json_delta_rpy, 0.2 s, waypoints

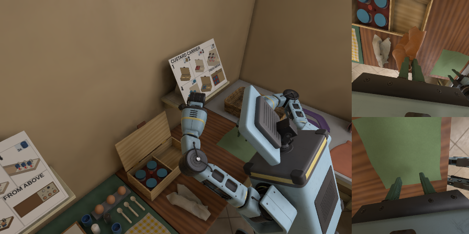R 387 -236 106, 0 0 -100, -100 0 0, 47. L 528 112 318, 0 0 -100, 1 -100 0, 10. Base. Camera 38 812 1141, 51 -57 -65, -74 -67 0

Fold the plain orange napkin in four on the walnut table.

{"right": {"position": {"x": 0.3, "y": 0.7, "z": -0.4}, "rotation": {"roll": -0.3, "pitch": -0.7, "yaw": 0.0}}, "left": {"position": {"x": -42.4, "y": -29.8, "z": 16.9}, "rotation": {"roll": 0.4, "pitch": -0.1, "yaw": -0.3}, "grip": 0.04}, "base": {"forward": -0.1, "left": 0.4, "turn_left": 0.0}}
